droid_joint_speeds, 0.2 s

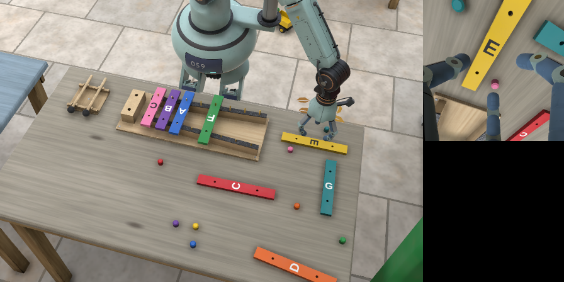R joints -54 42 92 -11 41 64, 297 452 76, 0 0 -100, 100 -3 0, 64, tips 0 -40 147, 35 20 146, -35 20 146. Torso joints 264. Base. Camera 1268 356 1235, -58 -15 -80, -26 97 0

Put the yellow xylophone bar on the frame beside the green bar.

[-0.03, 0.06, -0.12, 0.05, 0.06, -0.11, 0.55, 0.000, 0.000, 0.000, 0.000, 0.000, 0.000, 0.000, 0.000, 0.000, 0.000, 0.000, 0.000, 0.00]
